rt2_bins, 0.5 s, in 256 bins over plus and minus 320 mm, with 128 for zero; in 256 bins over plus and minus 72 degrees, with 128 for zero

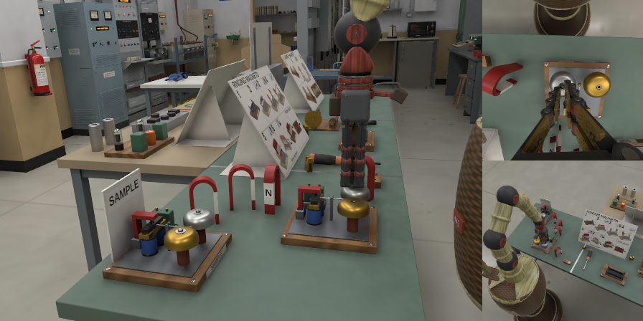R 400 -25 100, 0 0 -100, 2 100 0, 7. Base. Camera 444 798 400, 21 -93 -31, -98 -20 -5

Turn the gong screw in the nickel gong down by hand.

0 126 126 128 128 128 24 255 128 128 128
